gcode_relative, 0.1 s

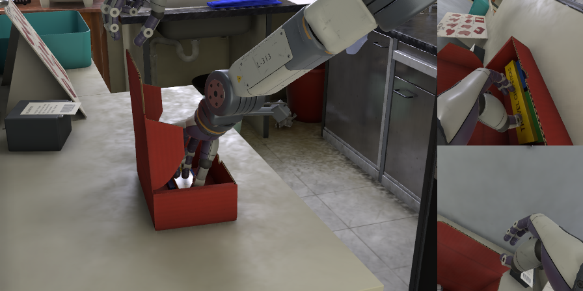R 600 1 1068, 34 0 -94, 94 -2 34, 24, tips 15 27 125, 24 67 125, 6 66 125, -10 40 66, -21 39 59. L 520 75 824, 27 0 -96, -14 99 -4, 46, tips 15 -16 125, 23 -77 126, 6 -78 125, -10 -40 66, -21 -39 59. Base. Camera 733 1047 1311, -24 -89 -39, -96 27 0

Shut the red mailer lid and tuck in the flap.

T1 G91 G1 X0.0 Y0.0 Z0.0 A0.0 B0.0 C0.0 S23.9
T1 M100 (thumb) -0.1 1.0 0.0
T2 G91 G1 X0.0 Y0.0 Z0.0 A0.0 B0.0 C0.0 S45.6
